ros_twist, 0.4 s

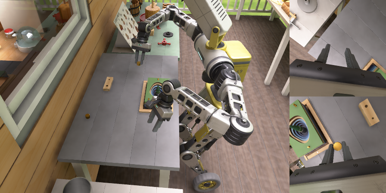R 421 -205 146, 21 36 -91, 88 -48 1, 24. L 397 332 169, 36 11 -93, 30 -95 0, 45. Base. Camera 480 1007 956, -5 -74 -67, -100 9 -2

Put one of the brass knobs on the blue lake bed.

right_twist: {linear: {x: -0.153, y: 0.109, z: -0.010}, angular: {x: 0.00, y: 0.02, z: 0.74}}
right_gripper: {position: 0.000}
left_twist: {linear: {x: 0.000, y: 0.000, z: 0.000}, angular: {x: 0.00, y: 0.00, z: 0.00}}
left_gripper: {position: 0.045}
cmd_vel: {linear: {x: 0.000, y: 0.000}, angular: {z: 0.000}}
